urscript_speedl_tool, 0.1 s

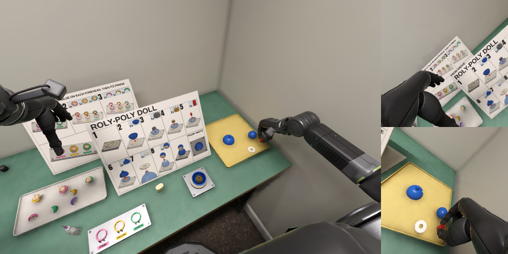R 320 598 479, 0 100 1, -30 -1 95, 2, tips 15 34 124, 16 57 126, 7 44 65, -10 41 58, -22 41 53. L -327 331 284, 0 100 0, 32 0 -95, 96, tips 15 12 123, 21 -106 124, 4 -106 125, -13 -107 122, -28 -104 102. Base. Camera 674, 0 74 67, 100 0 0

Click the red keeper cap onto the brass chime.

speedl(in_tool([0.227, -0.044, -0.013, 0.06, 0.02, -0.48]), a=5) # right
rq_move(255) # right
set_thumb([0.000, 0.000, 0.000]) # right
set_index([0.000, 0.000, 0.000]) # right
set_middle([0.000, 0.000, 0.000]) # right
set_ring([0.000, 0.000, 0.000]) # right
set_little([0.000, 0.000, 0.000]) # right
speedl(in_tool([0.000, 0.000, 0.000, 0.00, 0.00, 0.00]), a=5) # left
rq_move(0) # left
set_thumb([0.000, 0.000, 0.000]) # left
set_index([0.000, 0.000, 0.000]) # left
set_middle([0.000, 0.000, 0.000]) # left
set_ring([0.000, 0.000, 0.000]) # left
set_little([0.000, 0.000, 0.000]) # left
set_base([0.000, 0.000, 0.00])
